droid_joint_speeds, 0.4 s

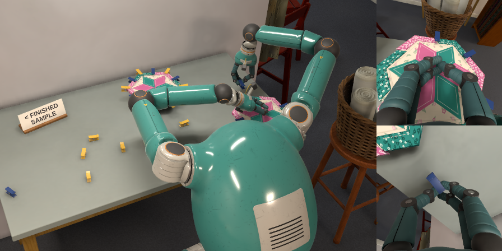R joints 142 86 -106 101 111 -80 -15, 528 -294 885, 3 6 -100, 58 81 6, 0, tips 0 -7 145, 12 10 147, -12 3 145. L joints 117 24 -73 111 65 -40 125, 325 -279 887, -6 -83 -56, -99 0 12, 0, tips 0 6 145, 12 -2 146, -12 -1 144. Torso joints 324. Base. Camera -897 738 2182, 65 -36 -67, -45 -89 5

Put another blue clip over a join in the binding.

[0.03, 0.60, -0.01, 0.39, -0.10, -0.05, 0.75, 1.00, 0.000, 0.000, 0.000, 0.000, 0.000, 0.000, 0.000, 0.000, 0.000, -0.02, -0.01, -0.01, 0.00, -0.03, 0.00, 0.00, 1.00, 0.000, 0.000, 0.000, 0.000, 0.000, 0.000, 0.000, 0.000, 0.000, -0.001, 0.000, 0.000, 0.000]
